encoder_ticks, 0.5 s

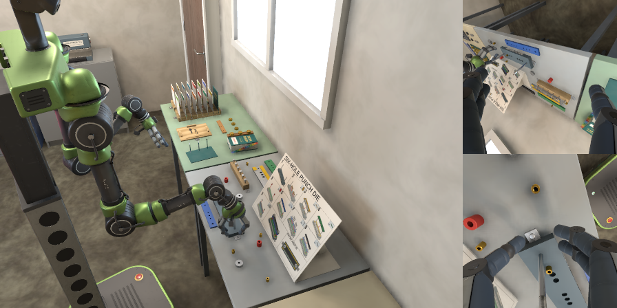R joints 17 -5 109 -13 -67 -160, 466 -366 875, -2 0 -100, -81 59 2, 40, tips 0 -28 145, 12 26 147, -12 31 146. L joints 13 -10 134 11 -99 -111, 429 173 1020, 20 -70 -68, 45 69 -57, 126, tips 0 75 145, 12 -74 147, -12 -74 147. Torso joints 688. Base. Camera -64 -1184 1935, 45 69 -57, 83 -56 -2
2245,1994,3288,1897,1282,224,40,0,-28,145,12,26,147,-12,31,146,2194,1934,3572,2177,922,788,126,0,75,145,12,-74,147,-12,-74,147,688,0,0,2048

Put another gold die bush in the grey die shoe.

2341,1964,3292,1930,1329,179,38,0,-28,145,12,27,146,-12,27,146,2193,1935,3571,2176,923,789,126,0,75,145,12,-74,147,-12,-74,147,688,0,0,2048
